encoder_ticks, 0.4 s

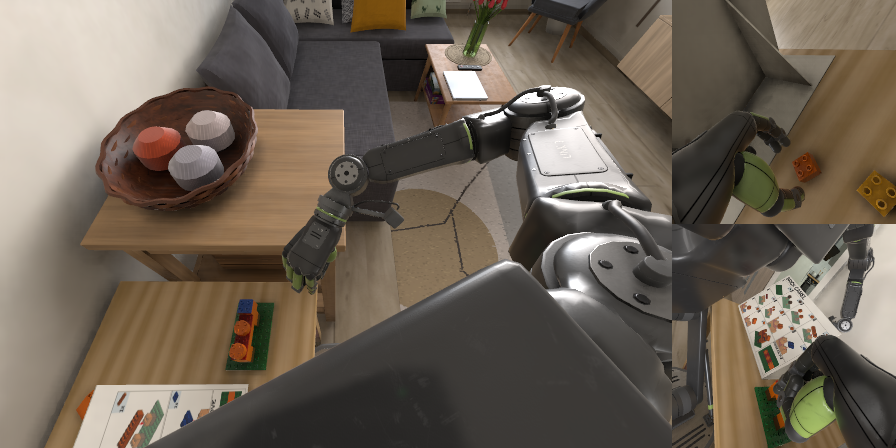R joints 75 50 -103 117 129 -49 -79, 254 -61 927, -21 26 -94, -48 82 33, 0, tips 21 44 80, 17 48 125, 6 43 74, -10 40 67, -22 39 60. L joints 44 89 -100 97 109 -63 -150, 124 465 765, 0 1 -100, 81 59 0, 52, tips 15 -14 124, 24 -80 125, 6 -80 125, -10 -40 66, -22 -39 60. Torso joints 470. Base. Head -26 58. Camera 83 -29 1425, 48 -23 -85, -44 -90 0
2902,2612,878,3383,3512,1490,1145,0,21,44,80,17,48,125,6,43,74,-10,40,67,-22,39,60,2544,3055,908,3155,3284,1329,345,52,15,-14,124,24,-80,125,6,-80,125,-10,-40,66,-22,-39,60,470,0,0,2048,1753,2706

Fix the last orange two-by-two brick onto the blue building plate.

2903,2612,878,3383,3512,1491,1145,0,21,44,81,17,47,125,6,43,74,-10,40,66,-22,39,60,2528,3046,897,3142,3290,1351,328,52,15,-13,124,24,-80,126,6,-80,125,-10,-40,66,-21,-39,60,470,0,0,2048,1754,2706
